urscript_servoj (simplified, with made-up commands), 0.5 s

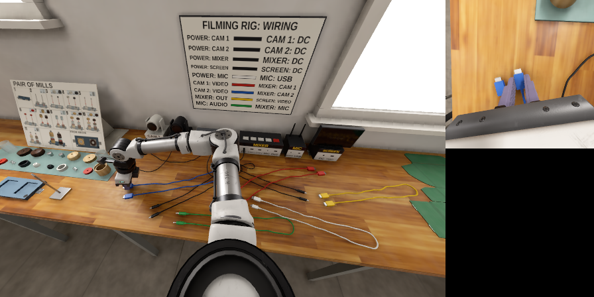R joints -1 89 -97 97 90 -64 -9, 560 474 876, -9 32 -94, 96 29 1, 19. Torso joints 662. Base. Camera 251 10 1457, 71 8 -70, 12 -99 0
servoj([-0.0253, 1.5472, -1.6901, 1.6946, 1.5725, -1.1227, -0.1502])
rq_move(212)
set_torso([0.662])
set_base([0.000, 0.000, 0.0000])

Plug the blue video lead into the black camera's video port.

servoj([-0.0267, 1.5352, -1.6993, 1.6909, 1.5600, -1.1149, -0.1512])
rq_move(185)
